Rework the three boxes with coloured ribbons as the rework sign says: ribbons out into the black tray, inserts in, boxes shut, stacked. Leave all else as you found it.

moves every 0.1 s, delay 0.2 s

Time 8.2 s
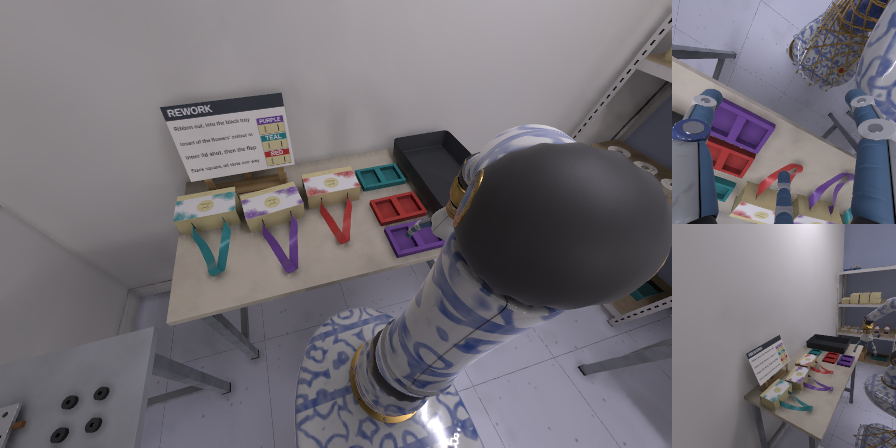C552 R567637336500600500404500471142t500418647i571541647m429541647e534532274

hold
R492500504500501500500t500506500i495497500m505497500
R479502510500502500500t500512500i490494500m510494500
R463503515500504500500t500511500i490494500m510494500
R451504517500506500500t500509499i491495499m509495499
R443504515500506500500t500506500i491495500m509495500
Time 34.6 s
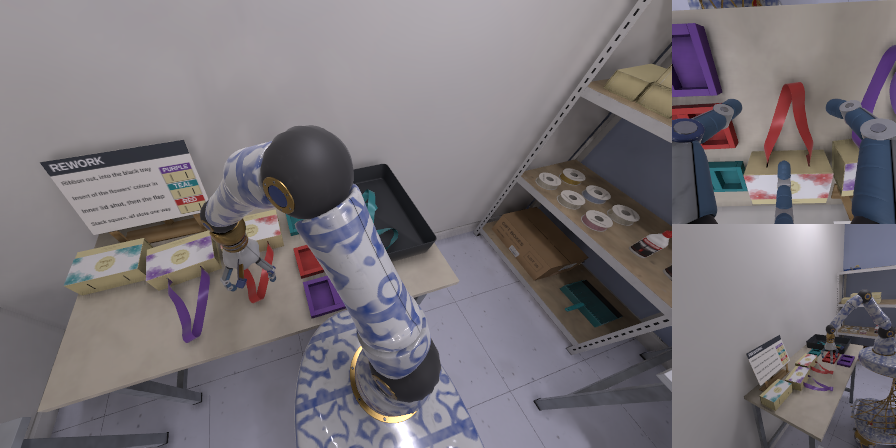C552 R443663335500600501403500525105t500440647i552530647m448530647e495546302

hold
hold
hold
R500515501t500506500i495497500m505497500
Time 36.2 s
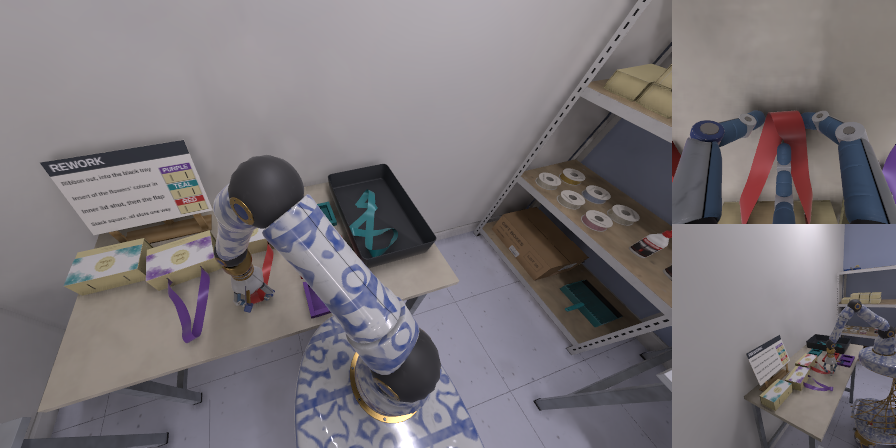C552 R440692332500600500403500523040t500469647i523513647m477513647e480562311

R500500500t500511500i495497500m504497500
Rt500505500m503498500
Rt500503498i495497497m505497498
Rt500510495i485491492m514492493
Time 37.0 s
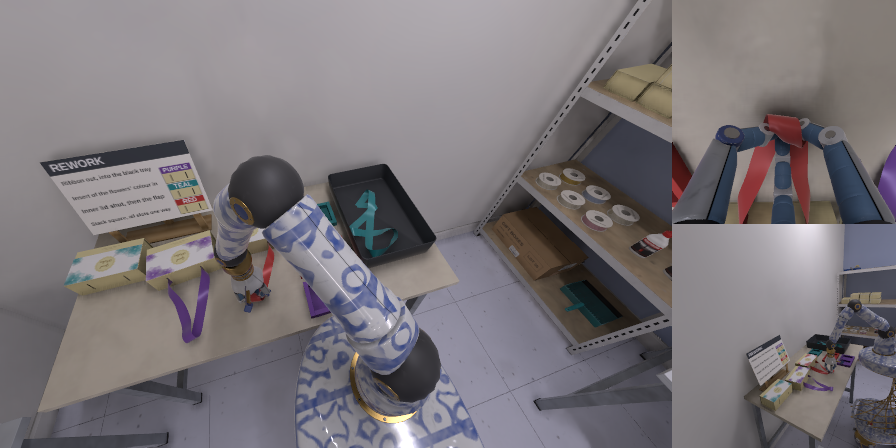C552 R440692332500600500403500523000t500491643i506501642m492502643e480562311

Rt500512493i481491487m519491487
Rt500514492i480491486m521490485
Ri480491485
hold
Ri480489485
Ri480489485
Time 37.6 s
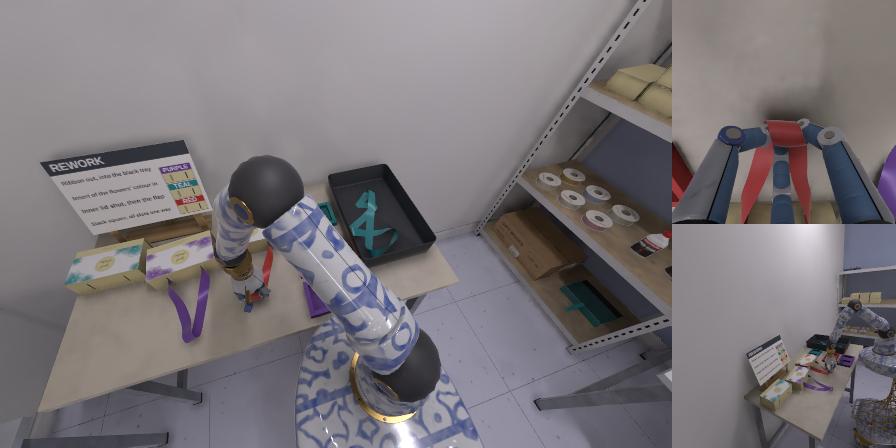C552 R440692332500600500403500523000t500493643i505502642m493500642e480562311

hold
Rm522493485
Rt500514492
hold
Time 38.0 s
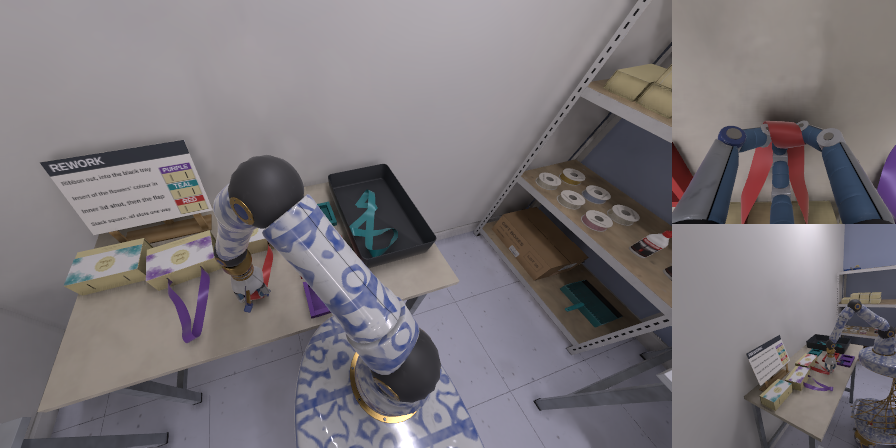C552 R440692332500600500403500523000t500492643i503503642m492499643e480562311

hold
Rt500514491
Ri483487486m523493485
hold
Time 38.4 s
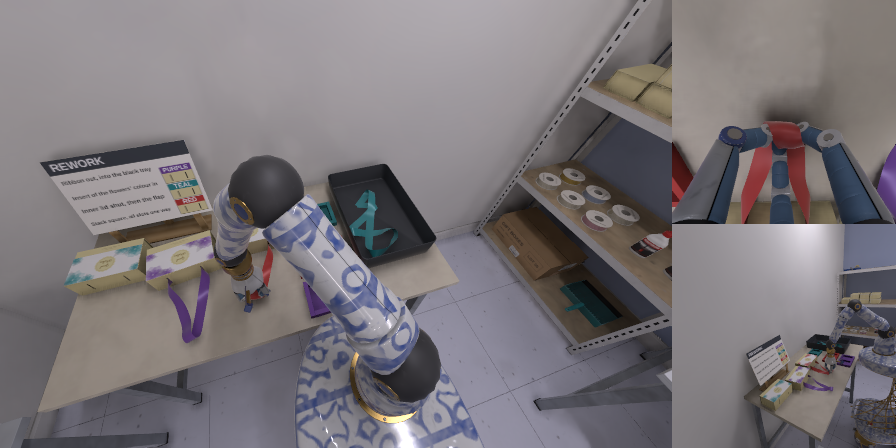C552 R440692332500600500403500523000t500493643i502504642m492499643e480562311

R500497500
R500483500
R500467500t500515491i483487485
R500452500500499500500
R499442501500497500500
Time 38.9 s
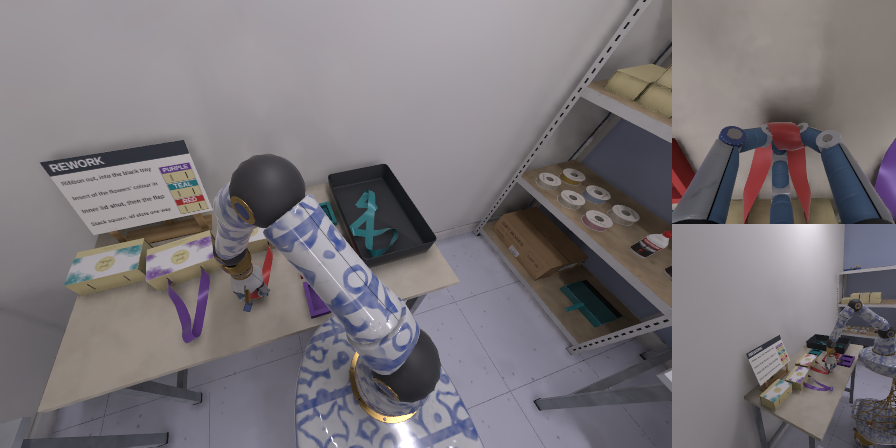C552 R440689332500600500403500523000t500493643i501504642m492499643e481560310

R498437502500493499500
R497436502500489499500m523492484
R495436503500485500500
R493436504500481500500
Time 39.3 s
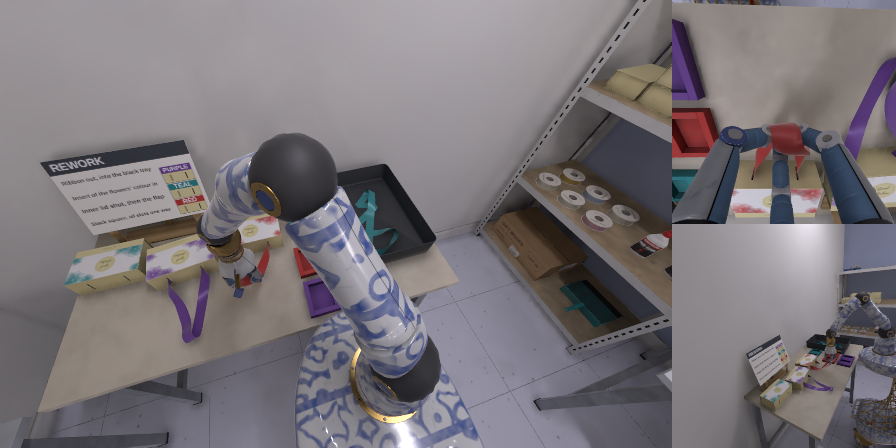C552 R440666333500600501402500518000t500493643i501504642m492499643e492548303

R492436505500478500500
R492436506500478500500
R493436505500478500500
R493436505501478500500
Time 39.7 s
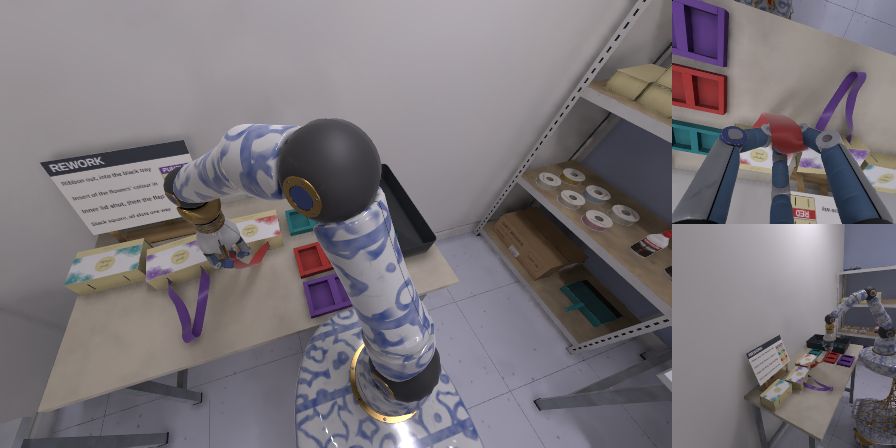C552 R437638334499600501400499492000t500493643i501504642m491499643e502541297

R494436504503477500500
R495436504505477502500
R496436503507477503500
R497436502509476505500
